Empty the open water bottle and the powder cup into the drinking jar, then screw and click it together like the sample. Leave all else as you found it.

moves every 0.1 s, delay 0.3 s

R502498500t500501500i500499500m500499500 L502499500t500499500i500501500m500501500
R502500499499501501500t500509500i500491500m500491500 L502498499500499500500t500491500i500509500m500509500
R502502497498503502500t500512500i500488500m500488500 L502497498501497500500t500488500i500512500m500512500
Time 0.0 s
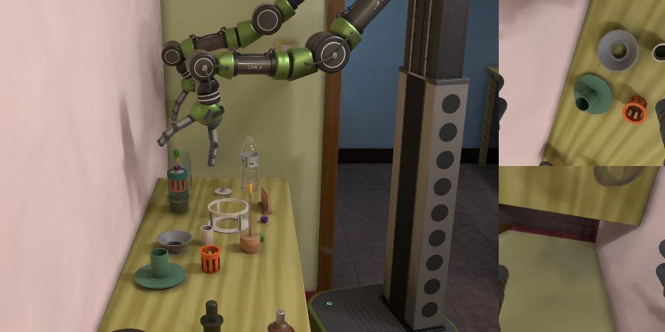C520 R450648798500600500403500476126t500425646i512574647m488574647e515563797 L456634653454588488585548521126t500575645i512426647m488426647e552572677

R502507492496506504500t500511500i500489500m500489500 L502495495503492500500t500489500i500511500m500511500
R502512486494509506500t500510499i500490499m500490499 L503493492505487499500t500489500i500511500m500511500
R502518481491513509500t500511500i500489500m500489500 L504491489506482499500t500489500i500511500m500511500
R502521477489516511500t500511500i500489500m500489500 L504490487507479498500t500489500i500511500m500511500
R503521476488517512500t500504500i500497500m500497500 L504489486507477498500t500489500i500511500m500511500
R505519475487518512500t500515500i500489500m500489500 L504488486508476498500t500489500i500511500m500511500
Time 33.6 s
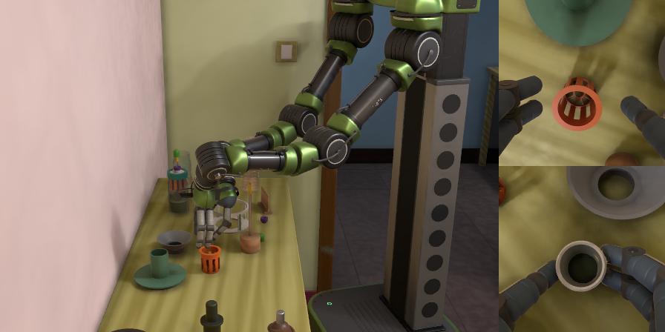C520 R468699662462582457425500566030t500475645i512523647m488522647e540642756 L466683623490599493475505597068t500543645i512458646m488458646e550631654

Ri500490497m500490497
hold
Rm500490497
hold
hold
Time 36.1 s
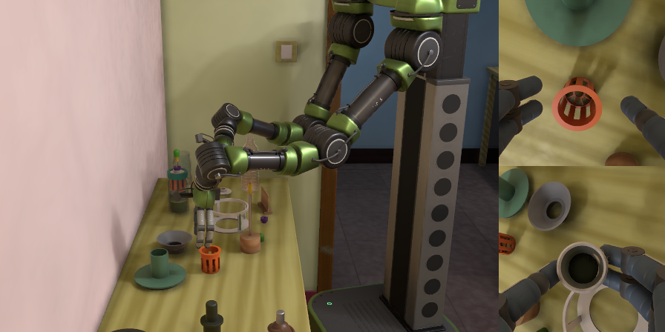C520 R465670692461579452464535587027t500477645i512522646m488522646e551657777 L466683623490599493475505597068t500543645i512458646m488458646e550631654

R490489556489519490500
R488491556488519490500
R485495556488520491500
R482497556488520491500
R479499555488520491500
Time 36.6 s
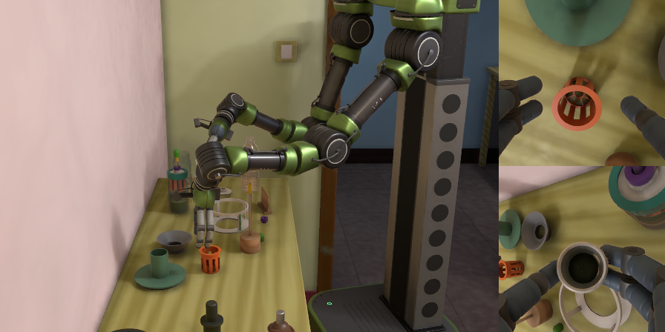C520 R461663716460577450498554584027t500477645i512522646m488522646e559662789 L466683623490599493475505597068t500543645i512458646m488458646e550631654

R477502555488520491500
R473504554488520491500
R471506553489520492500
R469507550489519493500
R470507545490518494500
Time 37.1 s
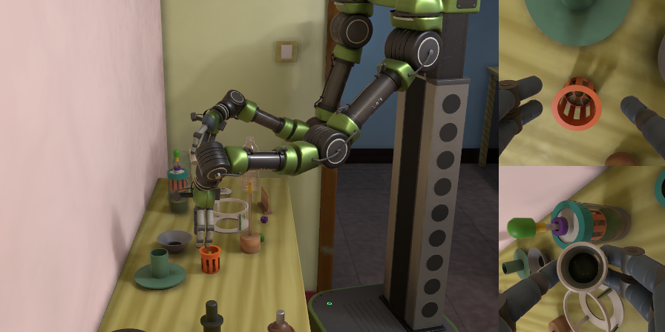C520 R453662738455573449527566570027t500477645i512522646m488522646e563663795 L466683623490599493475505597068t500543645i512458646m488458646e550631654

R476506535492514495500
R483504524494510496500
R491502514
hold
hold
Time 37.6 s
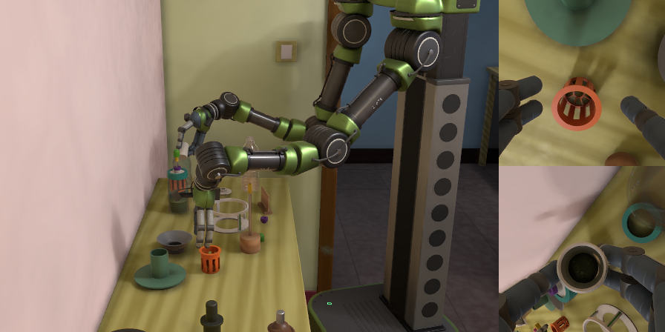C520 R442665755451571449547571553027t500477645i512522646m488522646e561663797 L465683623490599493475505597068t500543645i512458646m488458646e550631654

hold
hold
hold
R501498501497501499500
R501497502492502497500
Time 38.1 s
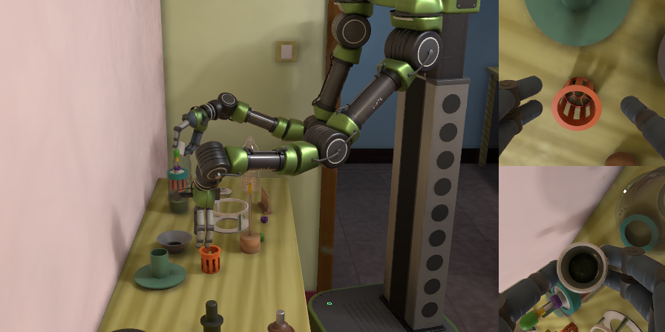C520 R440666758450570450551571548027t500477645i512522646m488522646e560663798 L466683623490599493475505597068t500543645i512458646m488458646e550631654

R500496505486504495500
R500495507482504493500
R500495508480504491500
R500495509478504490500
R500496510478504490500
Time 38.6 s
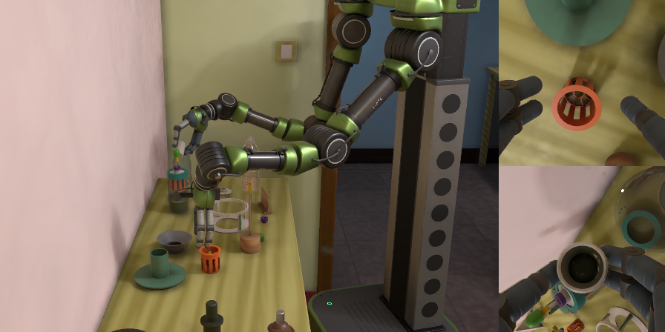C520 R440665758451568446554573542027t500477645i512522646m488522646e560663798 L466683623490599493475505597068t500543645i512458646m488458646e550631654

R500497509478503490500
R500498509478502490500
R500499509478502490500
R500499509478501490500
R500498508478501490500
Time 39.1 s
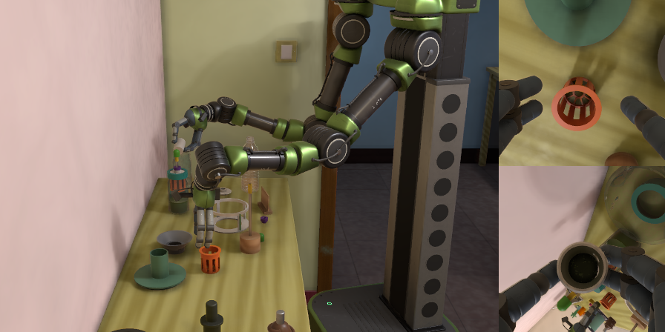C520 R440663761455556430565574517027t500477645i512522646m488522646e561663800 L465683623490599493475505597068t500543645i512458646m488458646e550631654

R500498507478500490500
R500498507478499489500
R500498507478498489500
R500498507478498490500
R500499507478498490500
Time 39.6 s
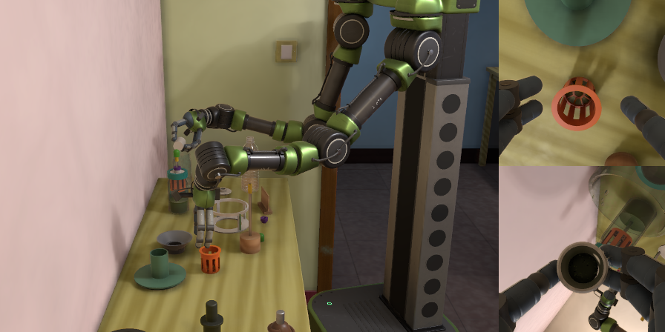C520 R439663764461538416575565495027t500477645i512522646m488522646e560663802 L465683623490599493475505597068t500543645i512458646m488458646e550631654

R500499506478497490500
R501500506478496490500
R501500506478495491500
R501501506478495491500
R500500506478494492500
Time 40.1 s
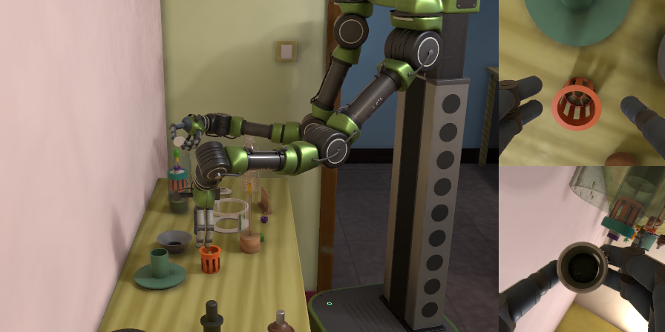C520 R439662767468513406585547478027t500477645i512522646m488522646e557662803 L466683623490599493475505597068t500543645i512458646m488458646e550631654

R500501505478493492500
R500501505478493492500m500489496
R500502505478493492500
R500502505479493493500
R500502504482493495500
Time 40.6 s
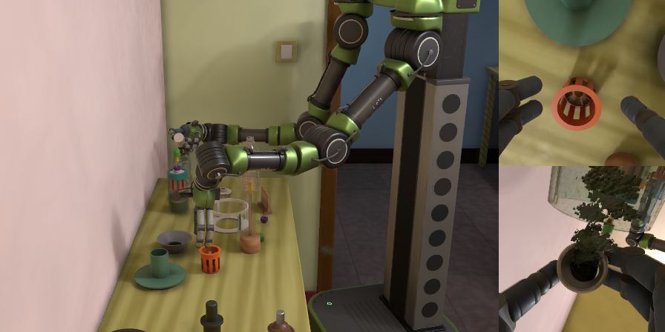C520 R439662769476490404591531474027t500477645i512522646m488522646e554660804 L466683623490599493475505597068t500543645i512458646m488458646e550631654

R500501503486495496500
R501500502492497498500
hold
hold
hold
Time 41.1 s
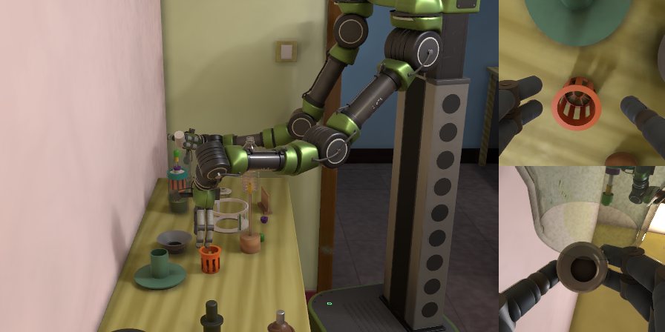C520 R439662770483464408596514476027t500477645i512522646m488521646e547657805 L465683623490599493475505597068t500543645i512458646m488458646e550631654

hold
hold
hold
R501500499
hold
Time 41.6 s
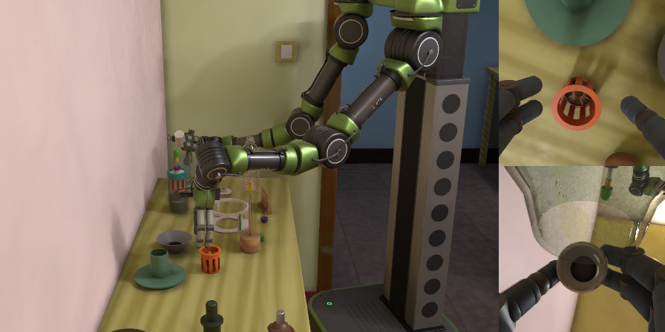C520 R439662771483463409596514477027t500477645i512522646m488521646e546657805 L466683623490599493475505597068t500543645i512458646m488458646e550631654

hold
R501499500
hold
hold
R501498500501500501500
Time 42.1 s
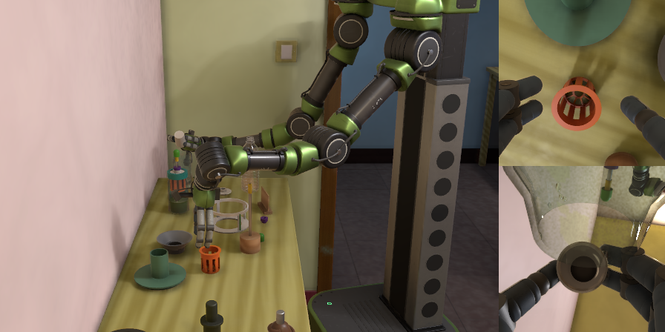C520 R439663770483463409596514477027t500477645i512522646m488521646e546657805 L465683623490599493475505597068t500543645i512458646m488458646e550631654

R501498500504501501500
R502497499509503503500
R502497498514505504500
R502497496518507506500
R502496496521508507500
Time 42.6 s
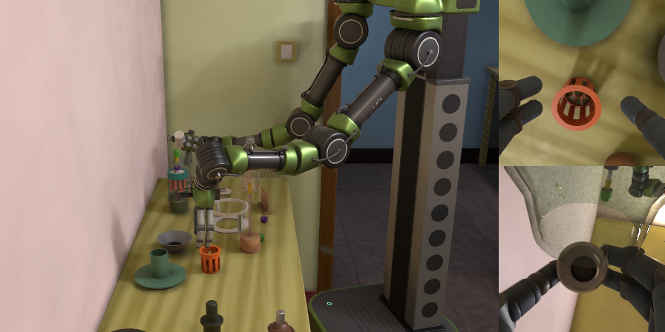C520 R439662770483465408596515477027t500477645i512522646m488521646e547658805 L465683623490599493475505597068t500543645i512458646m488458646e550631654

R502497495522508508500
R502496495522507508500
R502497495522507509500
R502497495522506509500
R502498495523505510500
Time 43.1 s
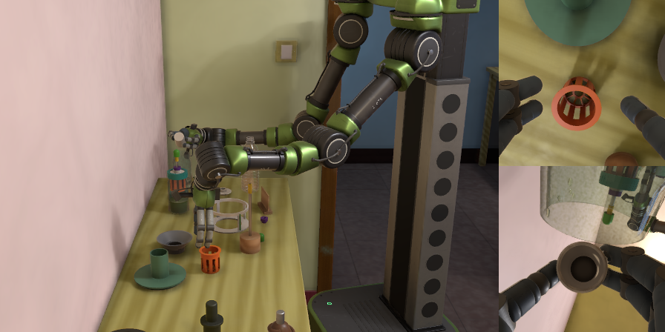C520 R439662769477485404592528474027t500477645i512522646m488521646e553660805 L466683623490599493475505597068t500543645i512458646m488458646e550631654

R502498495523505510500
R501498495523504510500
R502499494522503510500
R502499494522503511500
R502499494522502511500
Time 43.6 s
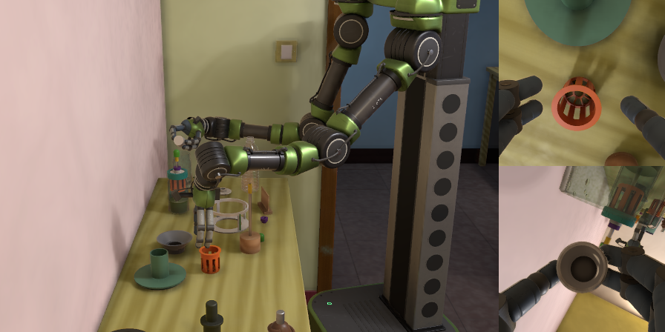C520 R439662766469512406585547478027t500477645i512522646m488521646e557662803 L466683623490599493475505597068t500543645i512458646m488458646e550631654

R502499493523501511500
R503499491522500511500
R506499486521497512500
R510498480520493513500
R514496473518490514500
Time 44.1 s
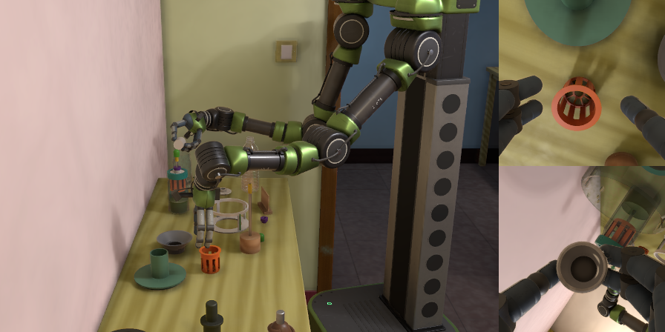C520 R440663764462538416576565495027t500477645i512522646m488521646e560663801 L466683623490599493475505597068t500543645i512458646m488458646e550631654

R517495468517487514500
R518494466516486513500
R519493464516485513500
R519493463516485513500
R519494462515485513500
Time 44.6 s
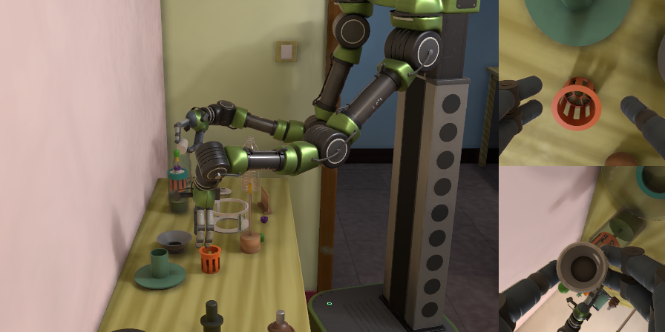C520 R444662754462553424562576521027t500477645i512522646m488521646e561663799 L466683623490599493475505597068t500543645i512458646m488458646e550631654

R518495462515485513500
R518495461515485513500
R517495460515484513500
R517496459515484513500
R516497458514484512500
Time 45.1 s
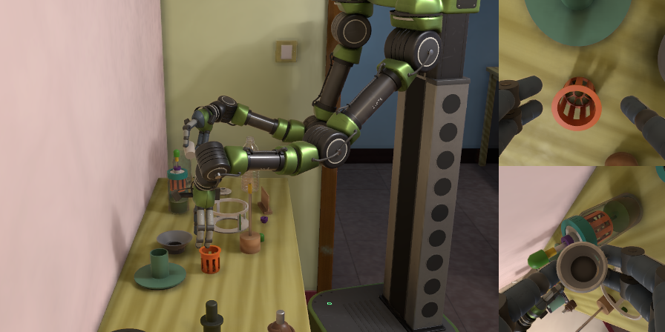C520 R450661741466562429543577547027t500477645i512522646m488521646e560663797 L466683623490599493475505597068t500543645i512458646m488458646e550631654

R516499457514484512500
R516500457514483512500
R515502456514483513500
R514504456514483513500
R514506455514483513500
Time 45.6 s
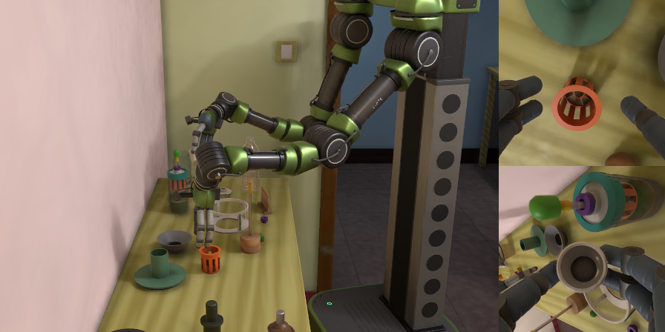C520 R457660722470571436514569571027t500477645i512522646m488521646e555661790 L466683623490599493475505597068t500543645i512458646m488458646e550631654

R513508455513483513500
R512511454513483513500
R511515454513482513500
R510517454512482513500
R510521455512482513500
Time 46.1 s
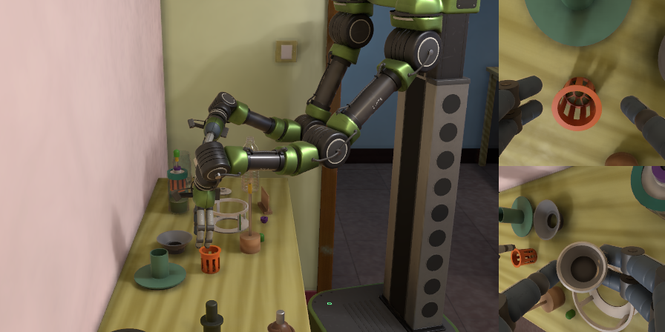C520 R462663704470577444484554583027t500477645i512522646m488521646e550658782 L466683623490599493475505597068t500543645i512458646m488458646e550631654

R509524455512482513500
R508527455512482513500
R507531456511482513500
R506535457511482513500
R506538458511482514500
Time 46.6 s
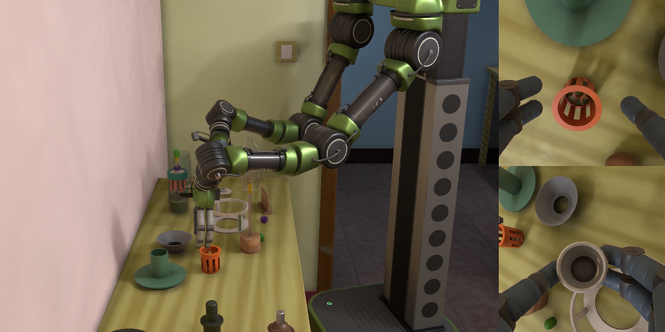C520 R466670687469581450458536584027t500477645i512522646m488521646e547654774 L466683623490599493475505597068t500543645i512458646m488458646e550631654

R505539459511483514500
R505540461510484513500
R505539470507487510500
R504535482505491507500
R502527492
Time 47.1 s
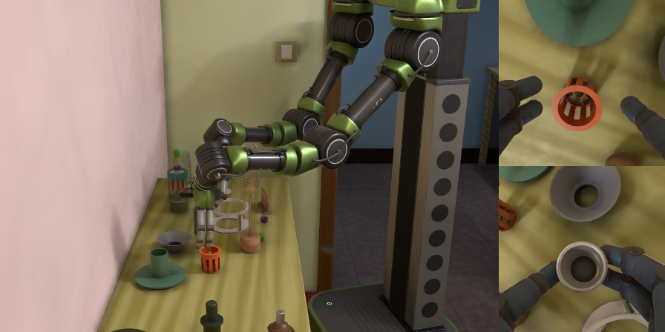C520 R467685669466583455434512574027t500477645i512522646m488521646e542647762 L466683623490599493475505597068t500543645i512458646m488458646e550631654

R501518498
R501510500
hold
hold
hold
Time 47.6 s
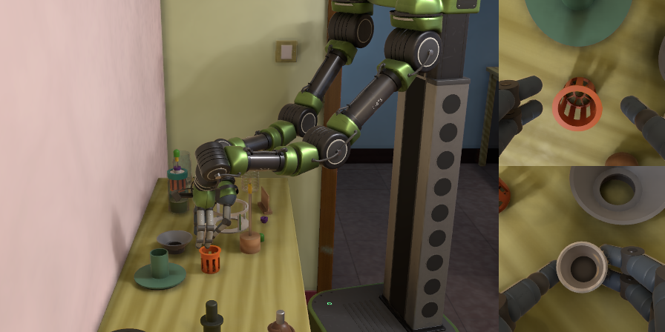C520 R468698661463582457425500566027t500477645i512522646m488521646e539640755 L466683623490599493475505597068t500543645i512458646m488458646e550631654

hold
hold
Rt500505499i500495499m500495499
Rt500501500i500499500m500500501
Rt500499500i500502500m500502500
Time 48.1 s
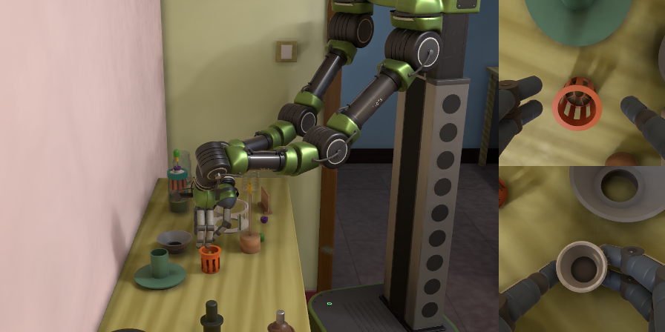C520 R468699661463582457425500566027t500477645i512522646m488521646e539640755 L466683623490599493475505597068t500543645i512458646m488458646e550631654

Rt500498500i500503500m500503500
Rt500496500i500504500m500504500
Rt500493500i500507500m500507500
hold
Rm500505500
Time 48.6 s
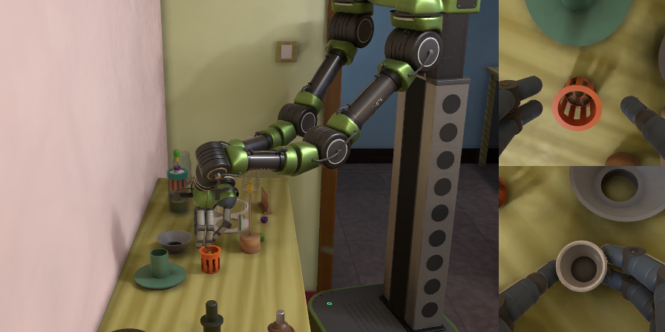C520 R468699661463583457425500566031t500475645i512524646m488523646e539640755 L466683623490599493475505597068t500543645i512458646m488458646e550631654

Rt500498500i500502500
hold
hold
hold
hold
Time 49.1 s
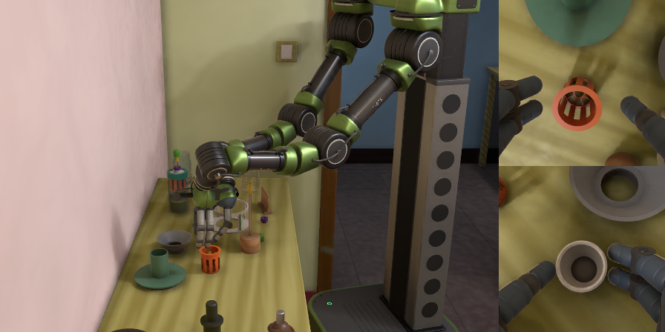C520 R468699661463582457425500566045t500468645i512531646m488531646e539640755 L466683623490599493475505597068t500543645i512458646m488458646e550631654

hold
R501498502
hold
hold
hold
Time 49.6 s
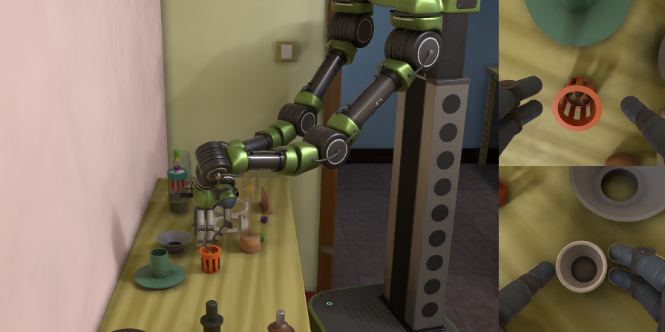C520 R468699661463582457425500566046t500468645i512531646m488531646e539640755 L466683623490599493475505597068t500543645i512458646m488458646e550631654

R502495504 L502498501500498499500
R505490506 L504497501501496498500
R508483510 L508495502503491497500
R511477512 L512494502504487496500
R510477512 L514495502505484495500
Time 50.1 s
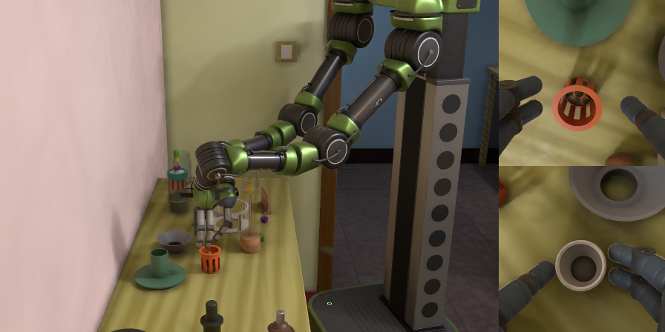C520 R468699661463582457425500566046t500468645i512531646m488531646e539641755 L466683623490599493475505597068t500543645i512458646m488458646e550631654

R509481510 L514496502505484495500
R506489507 L510498502505487495500
R503494504 L507500502503490496500
hold
hold
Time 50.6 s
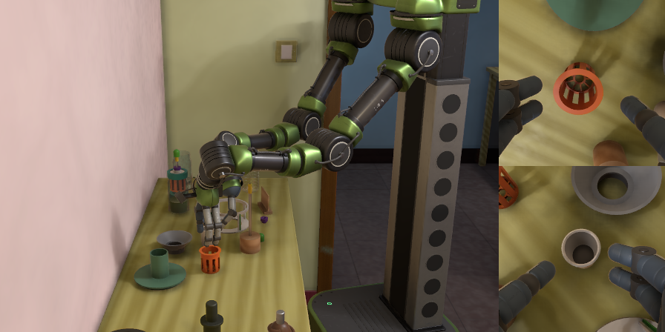C520 R472692665463582457425500566046t500468645i512531646m488531646e543646759 L470681623497600497459501591068t500543645i512458646m488458646e552634654

L502499501500499500500
hold
hold
hold
L501505502
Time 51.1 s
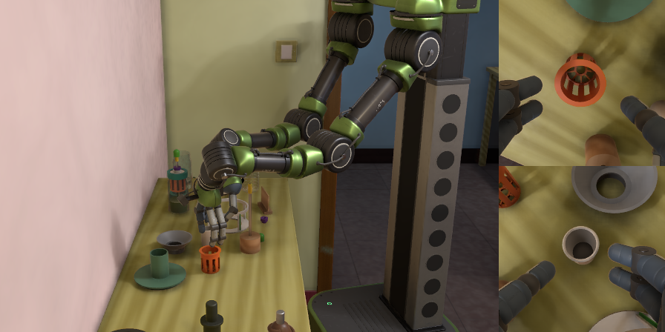C520 R472691666463582457425500566046t500468645i512531646m488531646e544646760 L471682624500600500452501587068t500543645i512458646m488458646e553634654

L501512502
L501522502
L501527501
L501527501
L501522501
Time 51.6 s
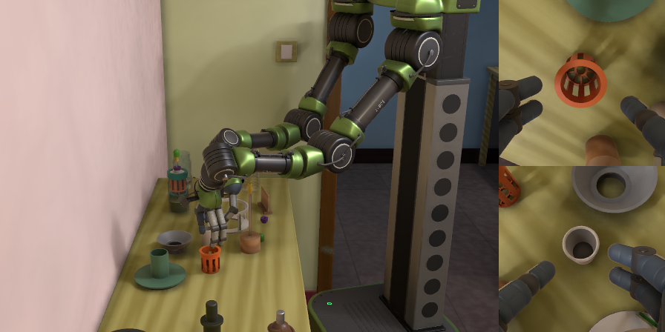C520 R472691666463582457425500566046t500468645i512531646m488531646e544646760 L471684624500600500451500587068t500543645i512458646m488458646e553635654

L501514501
hold
hold
hold
hold
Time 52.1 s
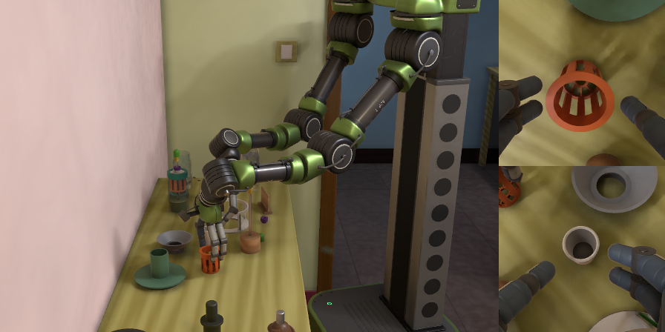C520 R472691666463582457425500566046t500468645i512531646m488531646e544646760 L472693624500600500451500587068t500543645i512458646m488458646e554635655

Lt500495500i500505500m500505500
hold
Lt500495500i500505500m500505500
Lt500495500i500505500m500505500
Lt500495500i500505500m500505500
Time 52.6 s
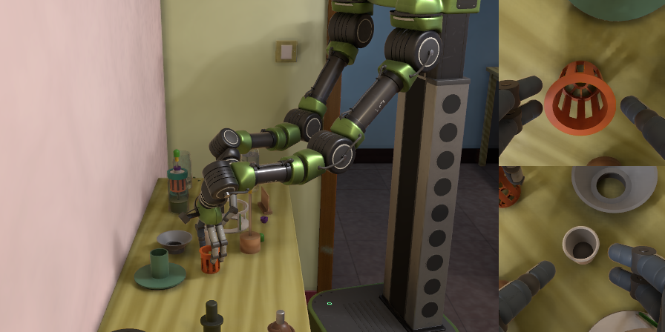C520 R472691666463582457425500566046t500468645i512531646m488531646e544646760 L472694624500600500451500587067t500542645i512459647m488459647e554635655

Lt500495500i500505500m500505500
Lt500495500i500505500m500505500
Lt500495500i500505500m500505500
Lt500495500i500505500m500505500
Lt500499500i500501500m500501500
